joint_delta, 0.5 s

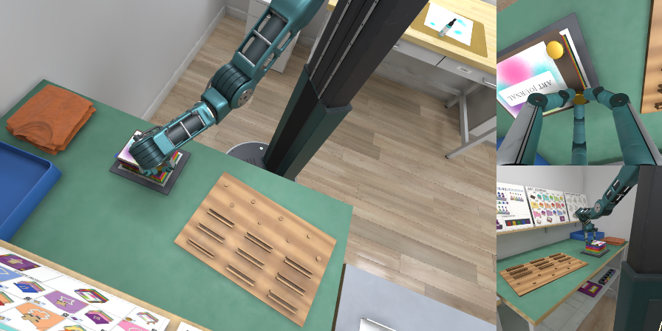R joints -30 40 47 -37 -105 -67, 525 179 97, 0 -1 -100, -4 100 -1, 15, tips 0 -16 152, 14 8 152, -14 8 151. Torso joints 836. Base. Camera 450 560 863, -25 -39 -89, -96 25 15

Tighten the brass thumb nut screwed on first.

R498496507494510479503t500499500i501500500m499501500 B500500500
